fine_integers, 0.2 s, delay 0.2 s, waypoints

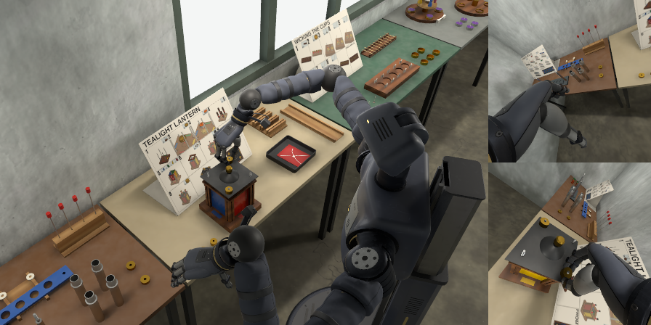R 548 -219 186, 0 -1 -100, 59 80 -1, 16, tips 14 31 124, 24 63 125, 6 62 125, -10 40 63, -21 39 57. L 442 343 348, 0 0 -100, -100 0 0, 96, tips 15 12 123, 21 -106 124, 4 -106 125, -13 -107 122, -28 -104 102. Base. Camera 205 870 1287, 18 -69 -70, -97 -26 0
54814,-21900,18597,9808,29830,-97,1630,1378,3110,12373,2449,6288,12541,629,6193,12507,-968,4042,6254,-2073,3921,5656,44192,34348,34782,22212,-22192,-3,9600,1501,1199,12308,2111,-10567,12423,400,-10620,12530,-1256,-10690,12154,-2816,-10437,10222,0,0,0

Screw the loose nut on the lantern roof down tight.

54815,-21906,18611,18890,25125,-86,182,1690,4188,12078,2298,5526,12291,600,5604,12249,-964,4044,5855,-2073,3921,5456,44257,34300,34752,22217,-22198,-4,9600,1501,1198,12309,2112,-10566,12424,400,-10619,12530,-1256,-10691,12154,-2816,-10436,10223,-15,8,-8
